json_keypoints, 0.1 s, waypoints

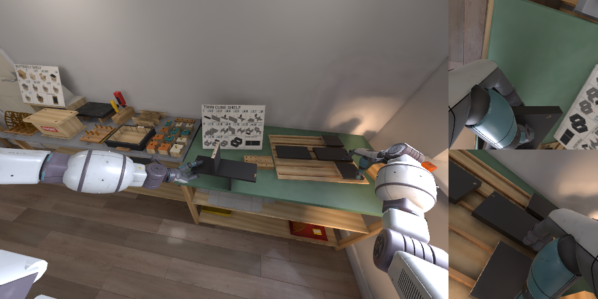R 792 -625 71, 0 0 -100, 99 10 0, 117, tips 21 -11 153, 30 126 155, 6 127 154. L 614 231 119, 74 -68 0, 0 0 100, 9, tips 20 -39 154, 26 -67 152, 5 -68 153. Base. Camera 130 14 755, 70 12 -71, 17 -99 0
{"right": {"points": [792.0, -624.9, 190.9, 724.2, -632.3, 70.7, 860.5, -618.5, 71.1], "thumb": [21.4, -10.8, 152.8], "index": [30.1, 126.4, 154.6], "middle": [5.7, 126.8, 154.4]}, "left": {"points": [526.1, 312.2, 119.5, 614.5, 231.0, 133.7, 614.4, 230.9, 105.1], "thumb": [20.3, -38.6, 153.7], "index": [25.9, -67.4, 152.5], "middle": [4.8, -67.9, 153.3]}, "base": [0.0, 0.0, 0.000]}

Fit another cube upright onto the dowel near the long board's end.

{"right": {"points": [793.4, -627.6, 174.9, 725.8, -635.5, 54.6, 861.9, -620.9, 55.1], "thumb": [21.4, -10.5, 152.7], "index": [30.1, 125.7, 154.6], "middle": [5.6, 127.0, 154.4]}, "left": {"points": [525.7, 311.4, 119.4, 614.0, 230.0, 129.2, 613.9, 230.0, 109.3], "thumb": [25.1, -74.1, 140.7], "index": [28.9, -43.4, 139.5], "middle": [6.6, -56.9, 147.6]}, "base": [0.0, -0.1, 0.000]}
